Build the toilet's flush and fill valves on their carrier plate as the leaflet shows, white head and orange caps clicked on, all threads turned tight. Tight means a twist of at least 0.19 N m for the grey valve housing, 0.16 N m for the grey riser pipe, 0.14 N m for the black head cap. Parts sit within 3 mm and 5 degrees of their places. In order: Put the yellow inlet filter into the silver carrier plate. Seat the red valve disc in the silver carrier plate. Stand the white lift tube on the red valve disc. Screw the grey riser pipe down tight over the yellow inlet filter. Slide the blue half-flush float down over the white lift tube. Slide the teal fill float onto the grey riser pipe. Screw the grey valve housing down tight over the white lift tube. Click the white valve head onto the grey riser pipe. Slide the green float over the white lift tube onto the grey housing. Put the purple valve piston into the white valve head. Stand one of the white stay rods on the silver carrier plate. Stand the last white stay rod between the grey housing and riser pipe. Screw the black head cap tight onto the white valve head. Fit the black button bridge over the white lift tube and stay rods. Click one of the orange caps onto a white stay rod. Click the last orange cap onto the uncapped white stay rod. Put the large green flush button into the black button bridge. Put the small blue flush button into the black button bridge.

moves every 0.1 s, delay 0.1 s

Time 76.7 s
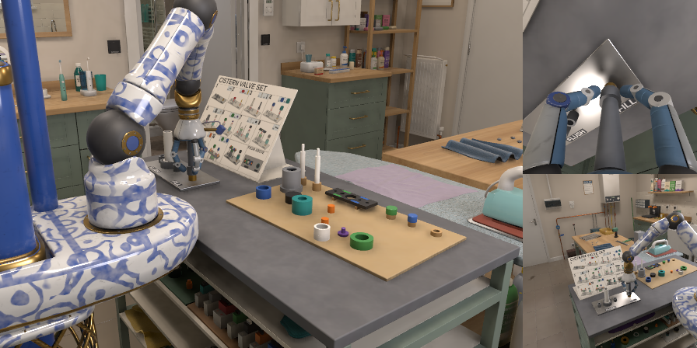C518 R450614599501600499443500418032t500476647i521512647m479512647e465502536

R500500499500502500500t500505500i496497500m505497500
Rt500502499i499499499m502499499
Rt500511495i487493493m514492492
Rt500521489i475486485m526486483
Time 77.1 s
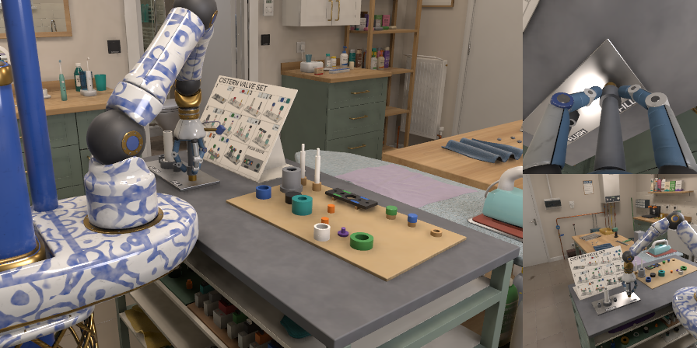C518 R450614599500600500442500419028t500478647i519511647m482510647e465502536

Rt500527484i469483478m532482476
R500499499500502500500t500526485
R500499499500513500500m531483478
R500499499500526500500
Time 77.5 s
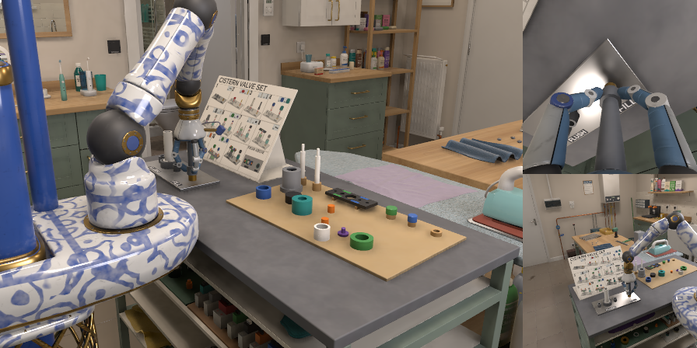C518 R450614599500600499439500420024t500480646i518510645m483509646e465502536

R500499499500540500500
R500499499500549500500
R500499499500553501500
R499499499500554500500
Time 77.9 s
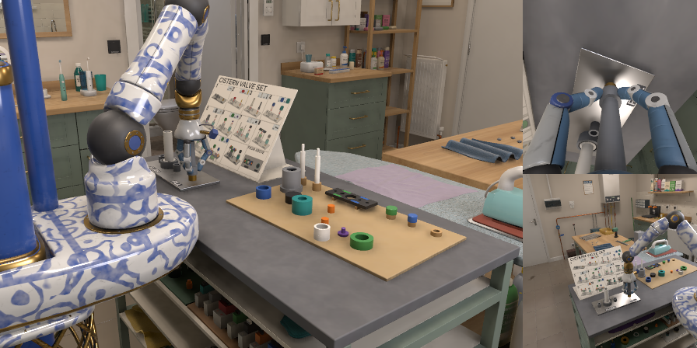C518 R450614599500600499405500468024t500480646i518510645m483509646e461500537

R499499499500554500500
R499499499500554500500
R499499499500554500500
R499499500500554500500
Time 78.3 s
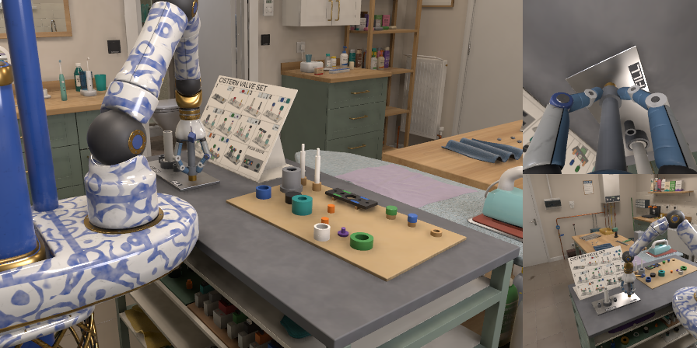C518 R451614599500600499410501544024t500480646i517511645m483509646e454498537

R498499500501554500500i471482480m531485478
R498499500501554500500
R498499500500554501500
R498499500500554501500
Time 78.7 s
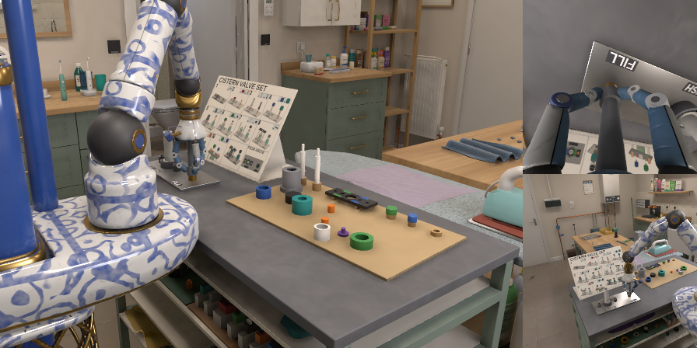C518 R451614599500600499466501594024t500480646i517510645m483509646e448497538

R498499500500554500500
R498499501500554500500
R498499501500554500500
R498499501501554500500
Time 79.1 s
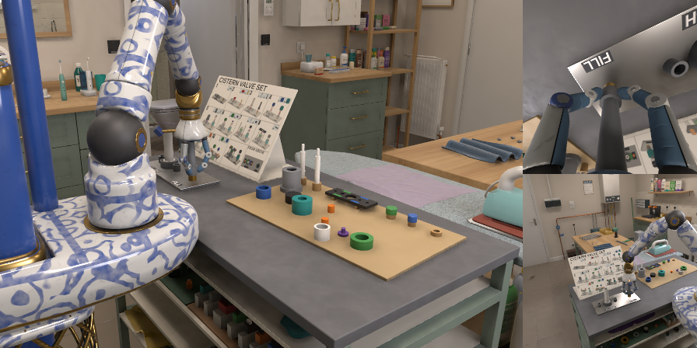C518 R451614599500600499542501591024t500481646i518511645m483509646e442496539

R498499501501554500500
R498499501500554500500
R498499501500554501500
R498500501501554500500
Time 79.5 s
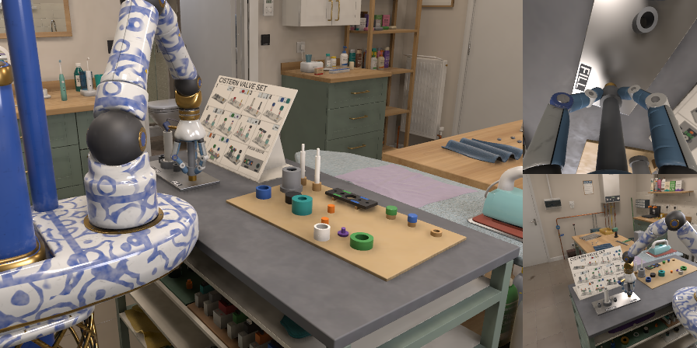C518 R451614599500600499593500536024t500481646i518511646m483509646e436496541

R499500501500553500500
R499500501500552500500
R499500501500545500500
R499500501500535500500t500518491i477485486m525488485
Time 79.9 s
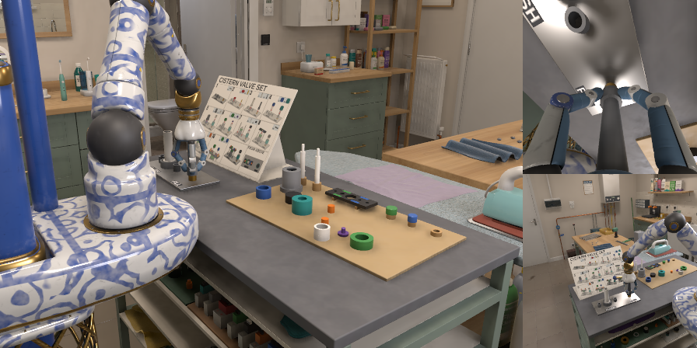C518 R450614599500600499592499462024t500481646i518511646m484510646e430497542

R499500501500519500500t500506497i491495496m509495496
Rt500499500i499500500m499500500
R500500501501499500500t500499500i500501500
R500500500501495501500t500498500i501500500m498500500
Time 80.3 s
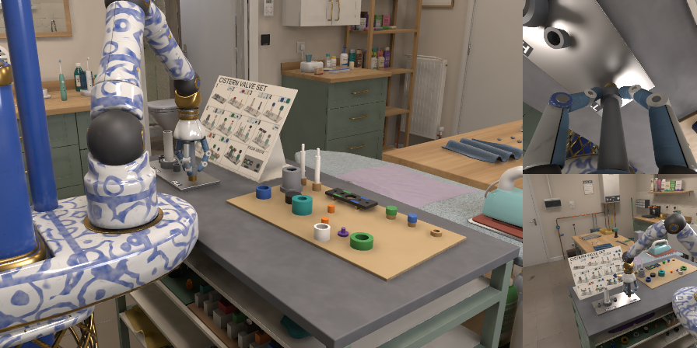C518 R450614599501600499581499441027t500479646i519512646m482511646e427498542

R500500500500485501500t500498500i502500500
R500500500500474500500t500496500i503501500m497501500
R500500500500461499500t500497500
R500499500500452500500i502501499m498502499
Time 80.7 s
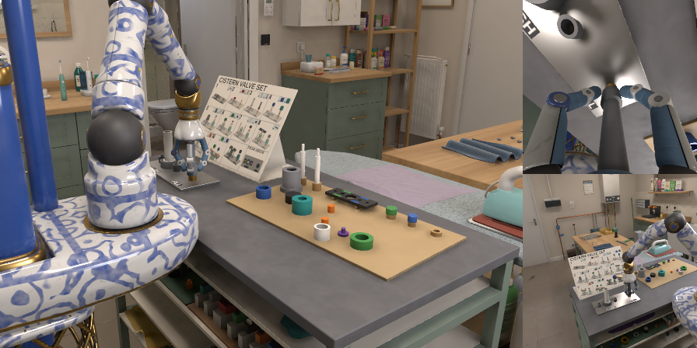C518 R450614599500600499594500466033t500476646i522513646m479511647e429497542

R501499501500448500500i500500499
R501499500500448500500t500499500i500499500m499501500e511499498
R500500500500447500500i500500501m499501501
R500500500500448500500t500498501i501500501m499501501
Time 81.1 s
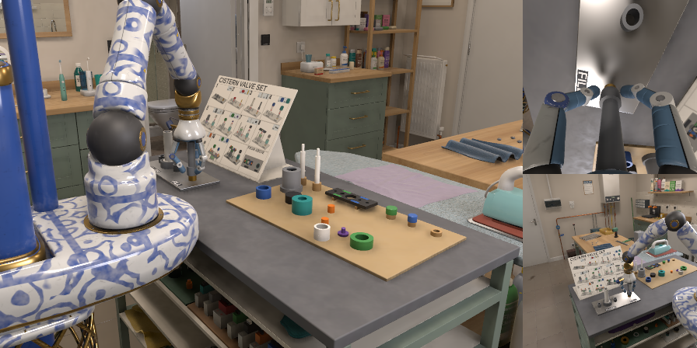C518 R450614599500600499592500539036t500475646i523513646m478513646e434496541

R501500500500447500500
R501500499500448500500
R500500500500448500500
R500499500500448500500
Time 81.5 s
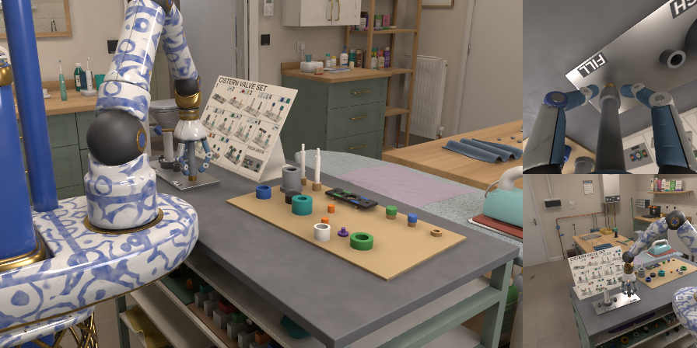C518 R450614599500600499539500592038t500473647i523513647m477513647e440496540

R500499500500447500500
R500500500500447500500
R500500500500447499500
R500500500500448499500
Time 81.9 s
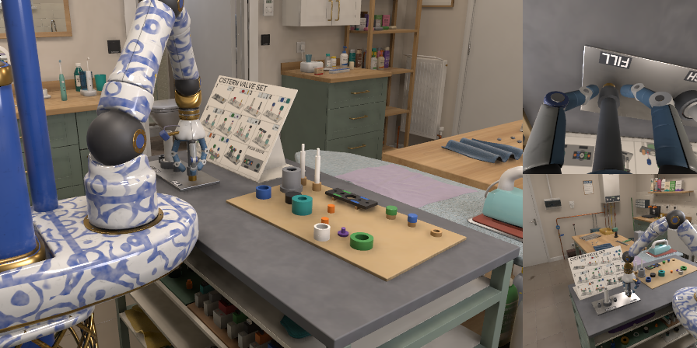C518 R450614599500600499463501593038t500473647i523513647m477513647e447497539

R500500499500448500500
R501500500500448500500
R501500500500447500500
R500500500500448500500
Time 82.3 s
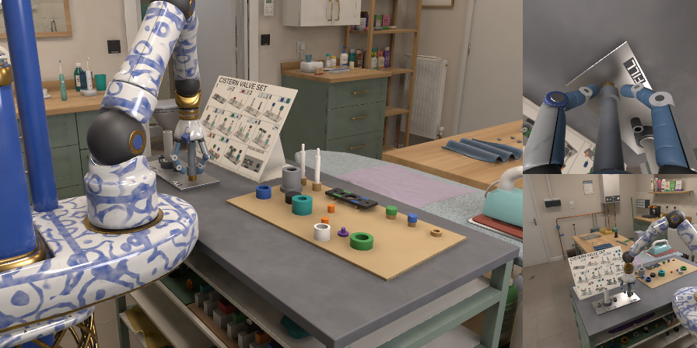C518 R450614599500600500405500532038t500473647i523513647m477513647e455498537

R500499500500448499500
R500499499500448499500
R500500499499448500500
R500500500499449500500
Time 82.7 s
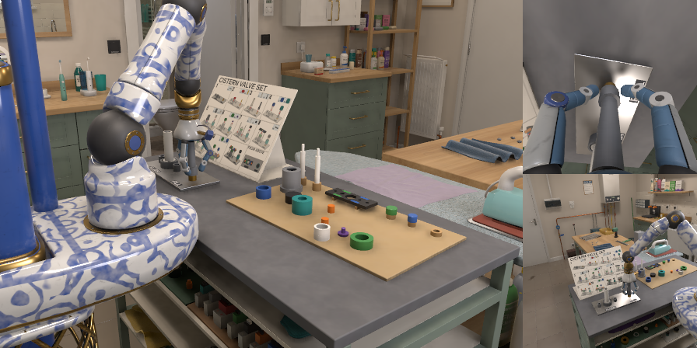C518 R450614599500600499406500466038t500473647i523513647m477513647e459499536

R501500500500456500500
R500500500500466500500t500503500i498499500m503498500
R500500499500481500500t500506500i496498500m504497500
Ri496498500m505497500
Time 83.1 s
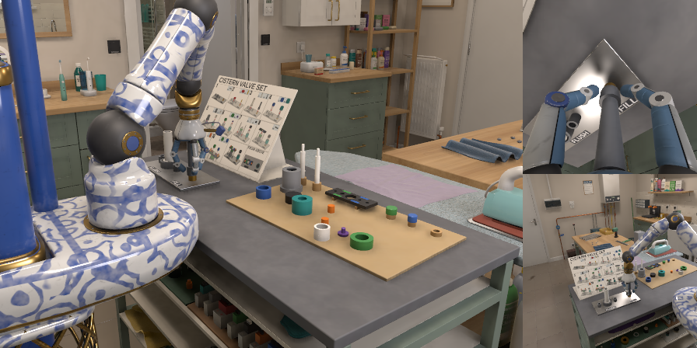C518 R450614599500600499440499420035t500474647i523513647m478513647e465502536

R500500500500501500500t500506500i496498500m505497500
Rt500501500i496498500m505497500
Rt500500499i498499500m501500499
Rt500511495i488493494m513492493
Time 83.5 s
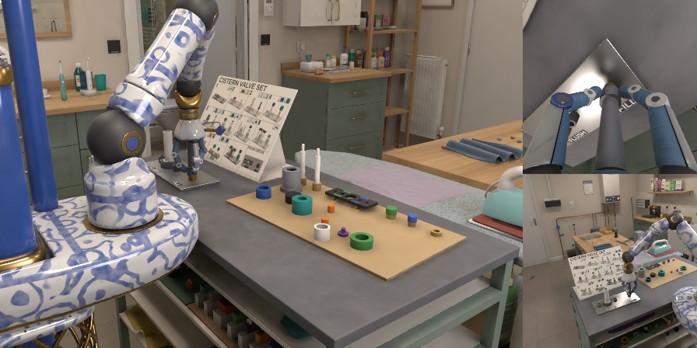C518 R450614599500600499441499420028t500477647i519511647m482511647e466502536

Rt500522489i476486485m524486484
Rt500529484i469482477m532481476
R500499500501503500500t500522489i475486484m525485484
R500499499501514500500t500519491i478487487m522487487
R500499499500526500500
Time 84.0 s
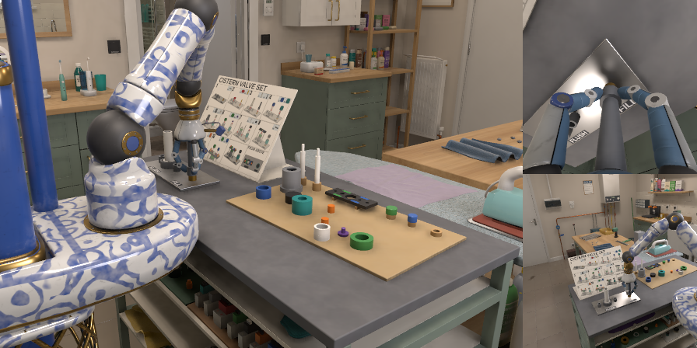C518 R450614599500600500437500422024t500480646i518511646m483509646e466502536

R500499500500539500500t500520490i477486485m524487485
R500499500500549500500t500523488i474484482m527485482
R500499499500553501500t500525486i471483479m530484479
R499499499500554501500t500526485i470482478m531483478
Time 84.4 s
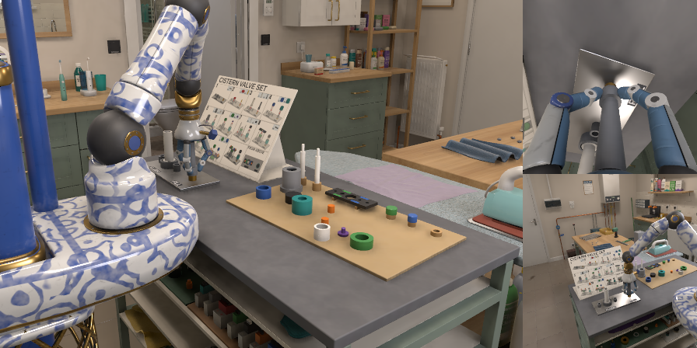C518 R450614599500600499404500471024t500480646i518510646m483509646e461500537

R499499499500554500500
R499499499500554500500
R499499499500554500500
R499499500500553500500
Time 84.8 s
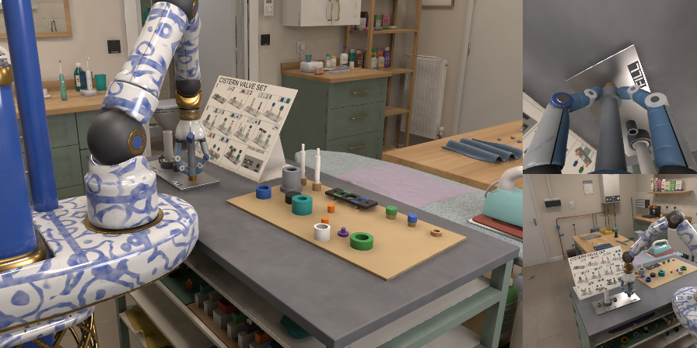C518 R451614599500600499412500547024t500480646i518510646m483509646e455498537

R498499500500553500500
R498499500500554500500
R498499500501554500500
R498499500501553500500
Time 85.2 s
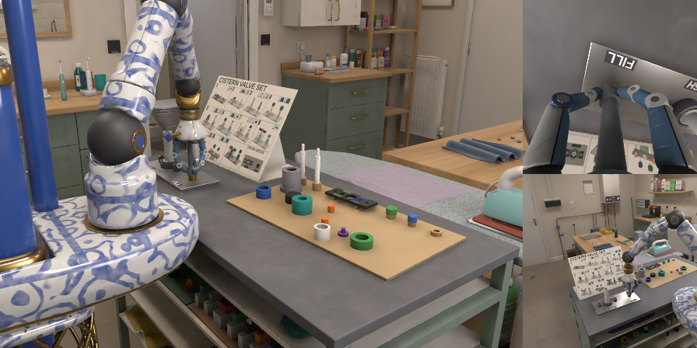C518 R451614599500600499471501596024t500480646i518510646m483509646e448497539

R498499500500553501500
R498499501500554501500
R498499501500553500500
R498499501500554500500e481500503
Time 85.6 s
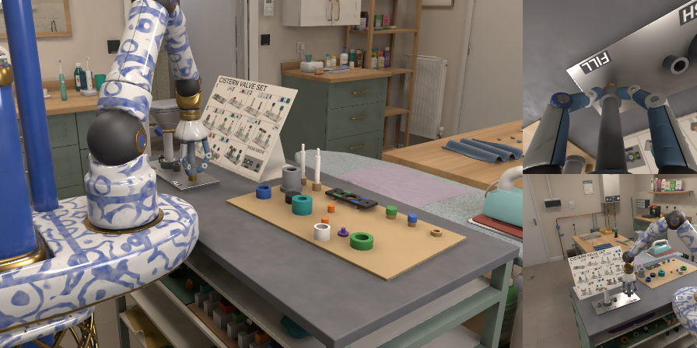C518 R451614599500600499547501588024t500480646i517510646m483509646e442496539

R498500501500553500500
R498500501501553500500
R498499501501554500500
R498499501500552500500
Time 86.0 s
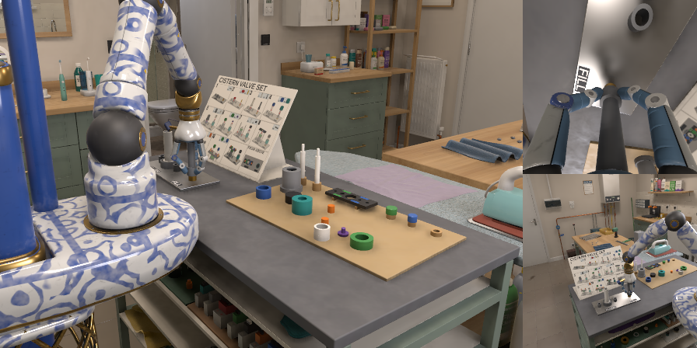C518 R451614599500600499595500530024t500481646i517511646m483509646e435496541

R499500501500545501500
R499500501500535500500
R499500501500528500500
R499500501500524500500
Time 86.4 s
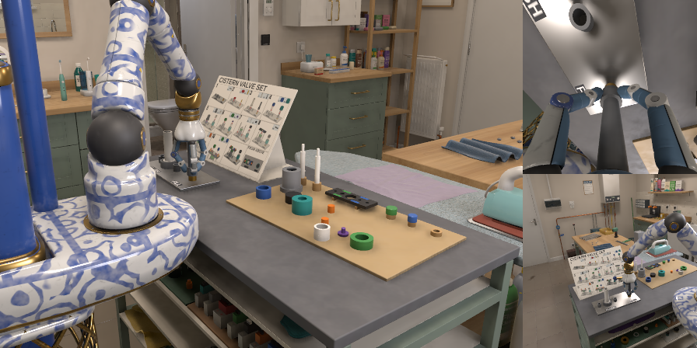C518 R450614599500600499596499470024t500481646i519509646m485512646e430497542

R500500501500522500500t500524487i467484477m528479478
R499500501500521500500i466487477m527477478
R500500501500521500500i464489477m525475478
R500500501500521500500m524473478
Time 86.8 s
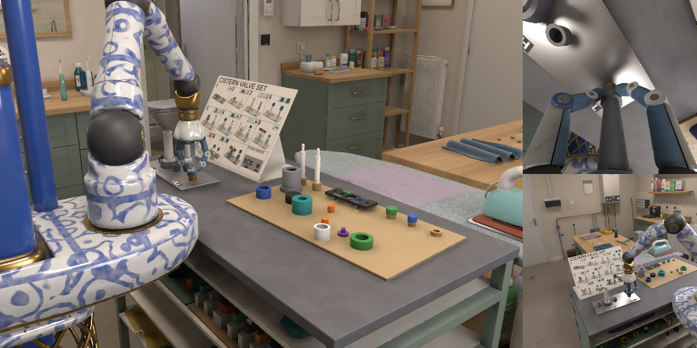C518 R450614599500600499581499442024t500482645i521505646m488516645e427498542

R500500500500521500500i463491477m523472478
R500500500500521500500
R500500500500516500500i462493477m522470478
R500500500500511500500t501522488i462495477m522469478
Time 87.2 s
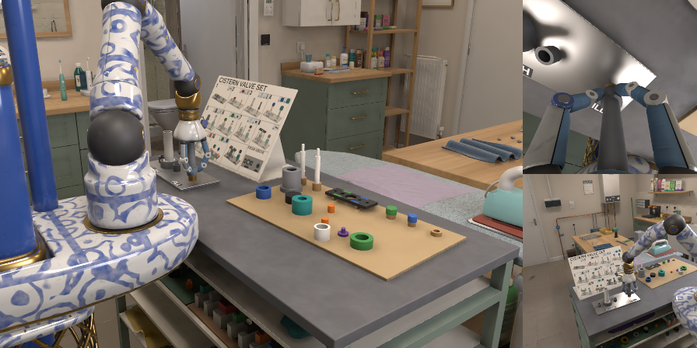C518 R450614599500600499561499421023t500482645i521504646m488516645e425498543

R500500500500508500500
R500500500500497500500t501523488i461496477m521467478
R500500500500495500500t501523488i461497477
Rt501523488i460498476m520466477
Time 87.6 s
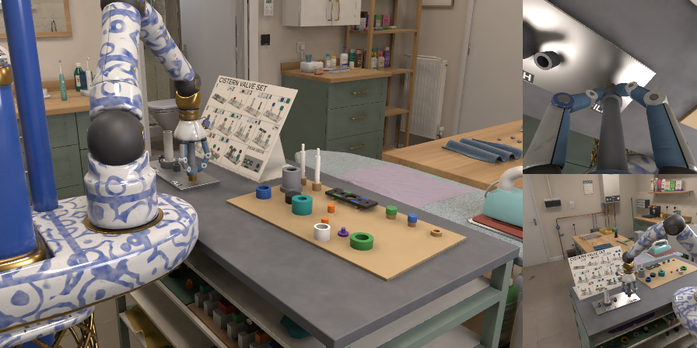C518 R450614599500600499559500419023t500482645i520505645m488516646e424499543

Rt501523487
Rt501523487i460499476m520465476
Rt501513494i475496488m515479488
R499500499500502500500t500501500i498500500m502498500
R499500499500503500500t500499500i501500500m499500500
R500500500500503500500t500499500i501501500m498500500
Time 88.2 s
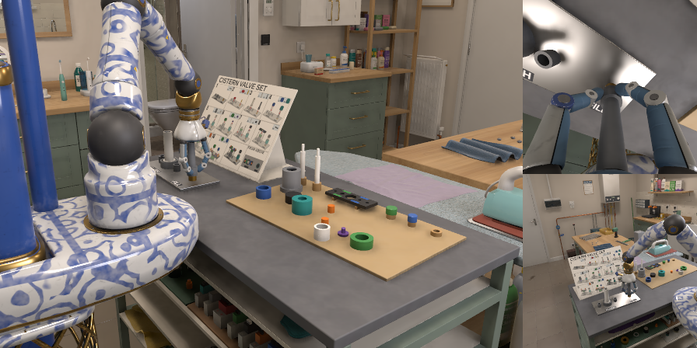C518 R450614599500600499559500419026t500481646i522505646m488517646e424498543

Rt500498499i500502499m497500499
Rt500498500i500502500m497500500
R500500499500501500500t500493500i503506500m492500500
Ri504507501m490498501
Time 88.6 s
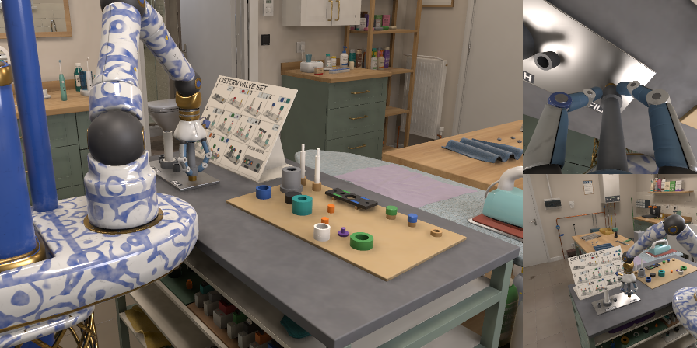C518 R450614599500600499557500418030t500479646i524506646m485518646e424499543

Rt500495501i503508501m493497501
R500494500i499505501
R500484500i498502500
R500470500
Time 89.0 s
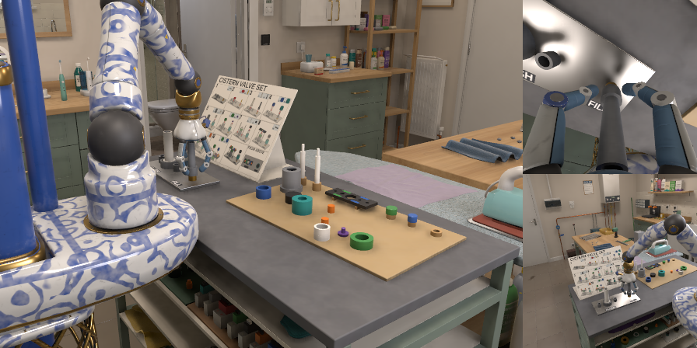C518 R450613599500600499556500417041t500472647i526514647m476515647e424498543

R500456500m500499500
R502446498500497500500t500495500i503502500m495502500
R507441496500490500500t500494500i505503500m494502500
R516453490500482500500
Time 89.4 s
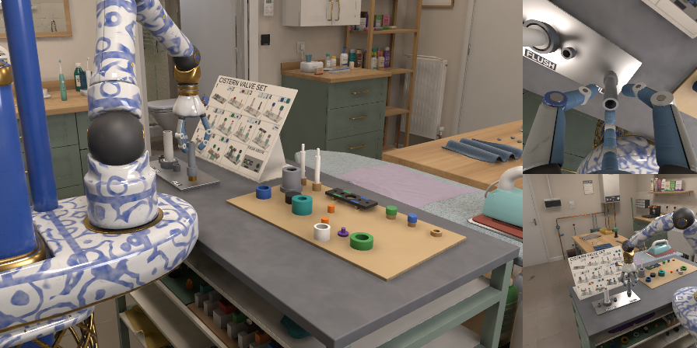C518 R451594599500600500559500419044t500470647i526515647m474515647e424492534

R529478484499472499500
R536501480499465499500t500499500m499501500
R536511480500463500500
R533513481500463500500
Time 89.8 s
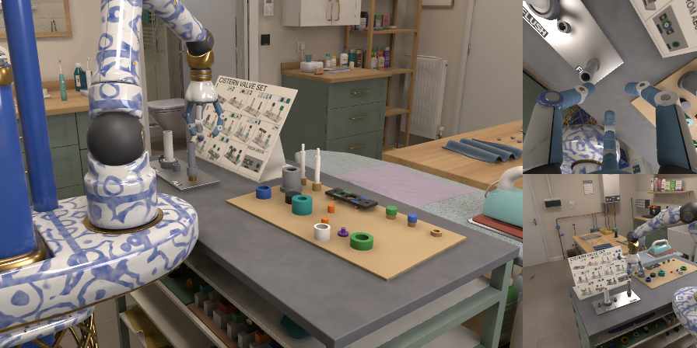C518 R462586592500600500587500451052t500466647i530517647m471517647e430487526

R531512482500464499500
R530512483500463499500
R529511484500463499500
R529511484500464499500
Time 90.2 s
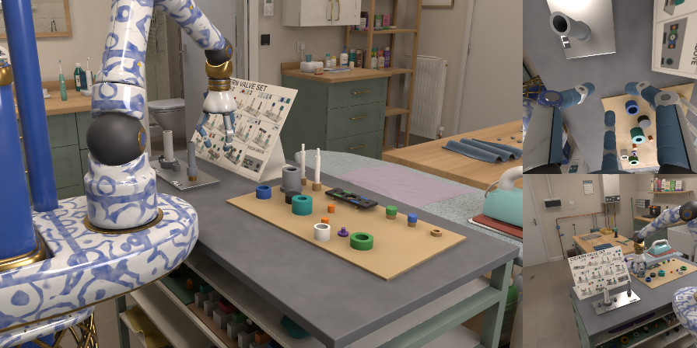C518 R475592584500600500600500502052t500466647i530517647m471517647e437486525

R530512482500464499500
R531513482500464499500
R533513481500463499500
R535515480500464499500
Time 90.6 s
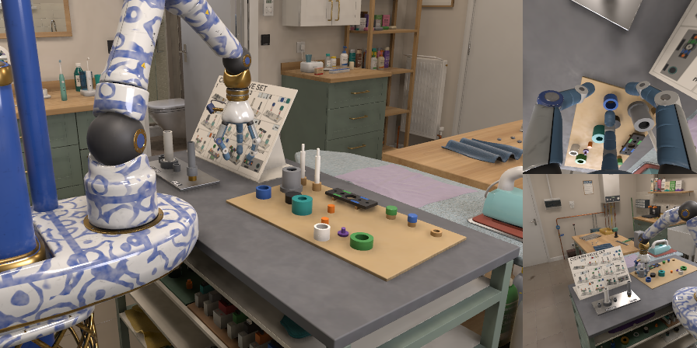C518 R487597576500600500585500552052t500466647i530517647m471517647e445487524

R537520479500467500500
R531522482500475500500
R519522489500486499500
R508518495
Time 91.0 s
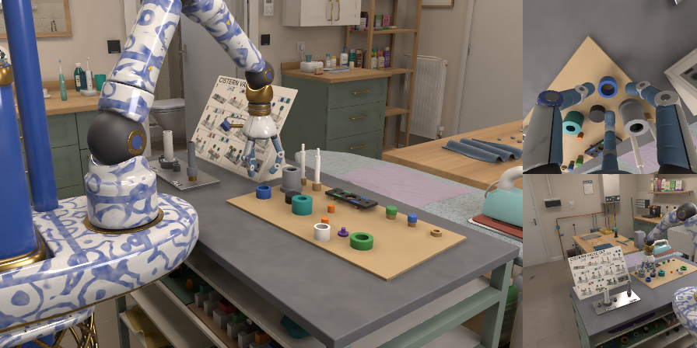C518 R501605568499600500557500583052t500466647i530517647m471517647e455490524

R502513498
R501507500
R500502500500500500500
hold
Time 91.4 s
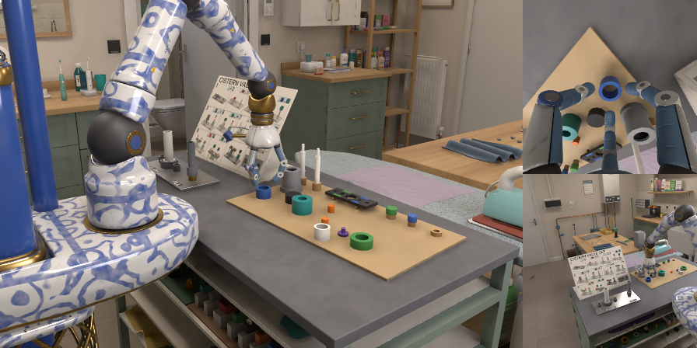C518 R502610567500600500555500584052t500466647i530517647m471517647e458492526

hold
hold
R501509500
R501518500
R501520500
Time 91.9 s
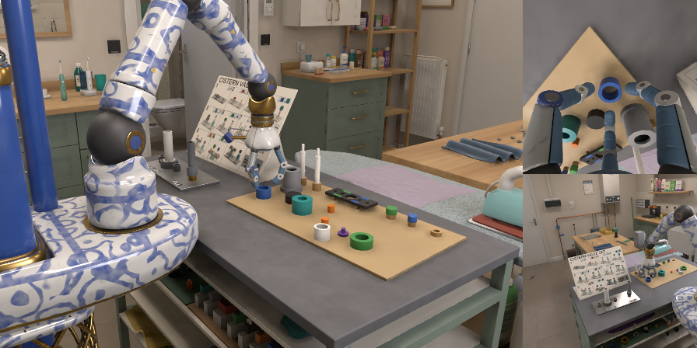C518 R502613567500600500555500584052t500466647i530517647m471517647e458492527

R501517500t500503500i497499500m503498500
R500512500t500506500i495497500m505497500
R500507500
Rt500506500i495497500m505497500
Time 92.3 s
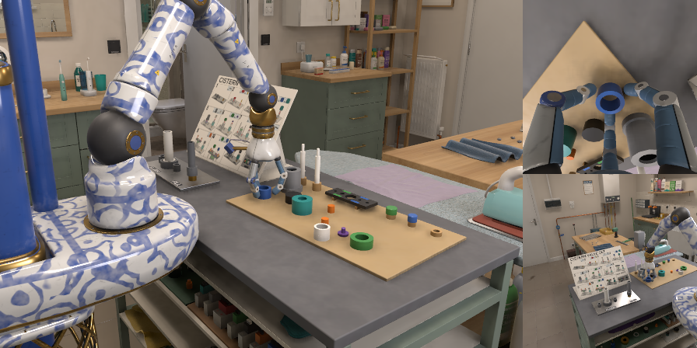C518 R502619567500600500555500584045t500470647i527515647m474515647e461496530

Rt500506500i495497500m505497500
R500500500t500506500i495497500m505497500
Rt500503499i497498499m504498499
Rt500507496i490494495m510494495
Rt500512494i484491492m516491492
R500498500t500514494i483490491m517490491
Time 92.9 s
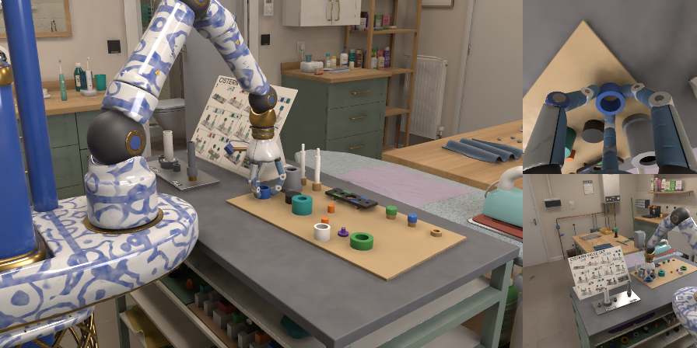C518 R502619567500600500555500584036t500474647i523513647m477513647e461496530

R500489499i484491492m516491492
R499477500t500513495i484491493
R495462503e481485487
R490451508500498500500
